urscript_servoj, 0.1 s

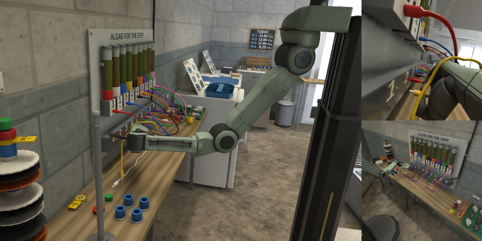R joints -23 32 62 -74 -95 115, 737 21 875, 48 -48 -74, -10 -86 50, 2, tips 22 39 129, 25 66 131, 8 54 76, -13 52 67. Torso joints 593. Camera 252 1183 1400, 20 -93 -31, -97 -23 5
servoj([-0.4073, 0.5625, 1.0899, -1.2854, -1.6570, 2.0070])
rq_move(251)
set_thumb([0.022, 0.039, 0.129])
set_index([0.025, 0.066, 0.131])
set_middle([0.008, 0.054, 0.076])
set_ring([-0.013, 0.052, 0.067])
set_torso([0.593])

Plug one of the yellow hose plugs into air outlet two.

servoj([-0.3994, 0.5833, 1.0445, -1.2928, -1.6342, 2.0540])
rq_move(255)
set_thumb([0.023, 0.045, 0.126])
set_index([0.026, 0.060, 0.128])
